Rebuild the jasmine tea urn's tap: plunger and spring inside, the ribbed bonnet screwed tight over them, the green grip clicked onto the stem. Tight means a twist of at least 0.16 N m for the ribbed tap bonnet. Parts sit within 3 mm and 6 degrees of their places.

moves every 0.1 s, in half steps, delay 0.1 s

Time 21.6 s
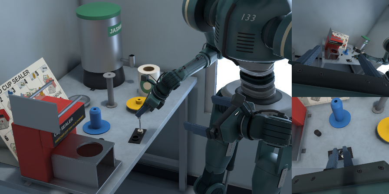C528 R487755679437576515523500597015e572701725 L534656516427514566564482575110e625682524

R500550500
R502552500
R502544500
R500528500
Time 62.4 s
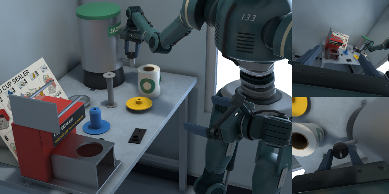C528 R476738793491600503412490547043e512694723 L534656516427514566564482575110e625681524

R500504500500504502500
hold
hold
R500504500500500502515
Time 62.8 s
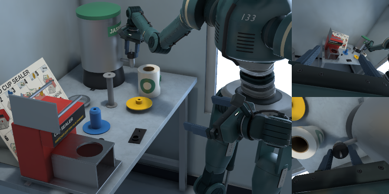C528 R476738793491600503414490550043e511694723 L534656516427514566564482575110e625681524

hold
hold
hold
R500500500500494500500
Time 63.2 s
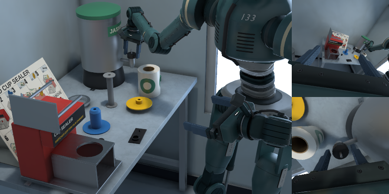C528 R476738793490599503414490550058e511694723 L534656516427514566564482575110e625682524

R500500500504468499500
R500498502508438498500
R500498502510414498500
R500498500509398496500
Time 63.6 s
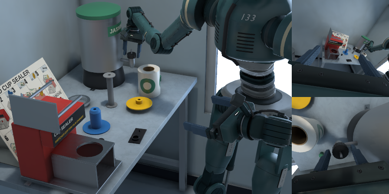C528 R476738793490599504403489522058e513695724 L534656516427514566564482575110e625681524

R500500500508392490500
R500500500505390486500
R498500500503390489500
R500500500504390493500
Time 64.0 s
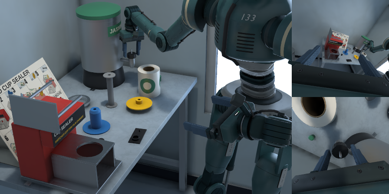C528 R476738793496600501416497447058e519694729 L534656516427514566564482575110e625681524

R500498500505390497500
R500498500504390499500
R500498500504390501500
R498498500505390503500
